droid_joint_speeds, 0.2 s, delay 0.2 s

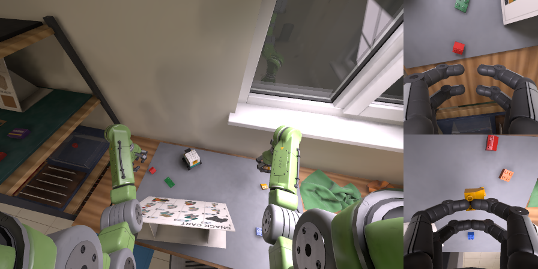R joints 22 -30 83 46 133 127 -146, 422 -343 178, -5 -1 -100, -21 -98 1, 1, tips 18 -9 130, 18 8 131, -18 6 129, -18 -6 129. L joints 15 -5 48 64 50 -135 8, 494 309 161, 0 1 -100, -89 46 1, 18, tips 19 17 131, 18 -17 130, -18 -17 130, -18 17 130. Torso joints 825. Base. Camera 108 -4 885, 61 -3 -79, -5 -100 0

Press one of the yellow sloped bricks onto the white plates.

[-0.76, 0.19, -0.13, -0.04, -0.02, 0.04, 0.34, 1.00, 0.000, 0.000, 0.000, 0.000, 0.000, 0.000, 0.000, 0.000, 0.000, 0.000, 0.000, 0.000, 0.00, -0.01, 0.00, 0.00, 0.00, 0.00, 0.00, 0.86, 0.000, 0.000, 0.000, 0.000, 0.000, 0.000, 0.000, 0.000, 0.000, 0.000, 0.000, 0.000, 0.000, 0.000, 0.000, 0.00]
